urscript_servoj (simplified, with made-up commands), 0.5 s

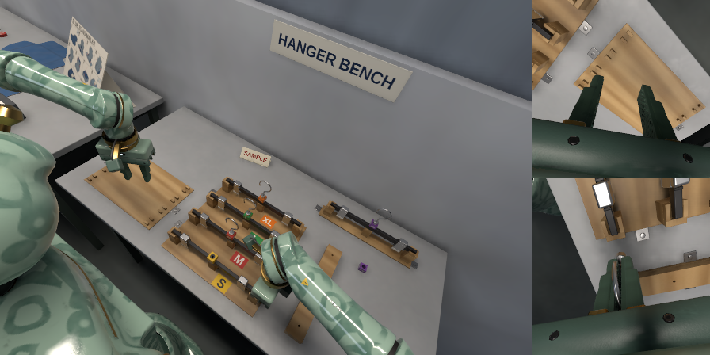R joints 116 63 -109 138 -119 99 -46, 358 -245 127, 0 -1 -100, 100 -1 0, 3. L joints 132 52 -109 131 140 -100 136, 373 201 210, 0 0 -100, -50 87 0, 40. Torso joints 266. Base. Camera 168 -259 751, 60 26 -76, 53 -83 14
right: servoj([2.0332, 1.1053, -1.8955, 2.4062, -2.0798, 1.7263, -0.8063])
right: rq_move(248)
left: servoj([2.3119, 0.9097, -1.8938, 2.2928, 2.4455, -1.7458, 2.3696])
left: rq_move(162)
set_torso([0.266])
set_base([0.000, 0.000, 0.0000])

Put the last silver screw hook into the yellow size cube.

right: servoj([1.9767, 0.6289, -1.7386, 2.3042, -1.9877, 1.7124, -0.4361])
right: rq_move(255)
left: servoj([2.3109, 0.9104, -1.8936, 2.2928, 2.4447, -1.7448, 2.3688])
set_base([0.000, 0.000, 0.0001])
